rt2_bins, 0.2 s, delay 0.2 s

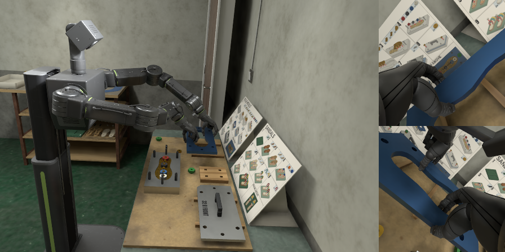R 576 83 115, 1 1 -100, 100 0 1, 29, tips 12 18 105, 19 60 105, 6 60 105, -9 35 47, -18 35 43. L 685 181 116, 0 0 -100, -100 0 0, 41, tips 12 -11 104, 20 -65 105, 5 -66 105, -8 -34 48, -18 -34 44. Base. Camera 512 -1250 714, 4 93 -36, 100 -2 6

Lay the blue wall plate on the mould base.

0 106 101 129 128 128 128 209 128 128 128 128 128 128 128 128 128 128 128 128 128 128 128 106 100 128 129 127 129 170 128 128 128 128 128 128 128 128 128 128 128 128 128 128 128 128 128 128
